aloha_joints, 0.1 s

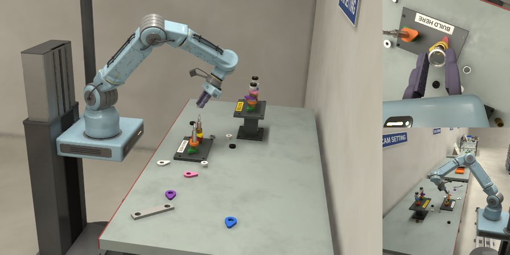R joints 26 39 48 96 -70 116 -37, 485 -8 179, -49 -29 -82, -51 86 0, 25. Torso joints 512. Base. Camera 790 -1773 783, -17 91 -37, 98 20 2
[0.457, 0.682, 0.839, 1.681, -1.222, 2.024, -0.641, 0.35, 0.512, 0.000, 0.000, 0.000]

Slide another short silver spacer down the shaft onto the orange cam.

[0.540, 0.658, 0.805, 1.683, -1.257, 2.014, -0.746, 0.22, 0.511, 0.000, 0.000, 0.000]
